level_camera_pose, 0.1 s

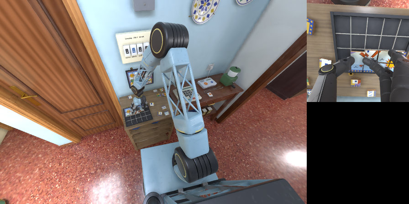R -123 837 588, 0 100 0, -95 0 -31, 21, tips 0 -21 175, 30 95 176, 0 24 178, -30 94 176. Camera 894, 0 78 62, 100 0 0
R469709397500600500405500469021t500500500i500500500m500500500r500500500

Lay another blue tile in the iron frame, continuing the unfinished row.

R469710397500600500405500469007t500508497i500501500m500487496r500501500
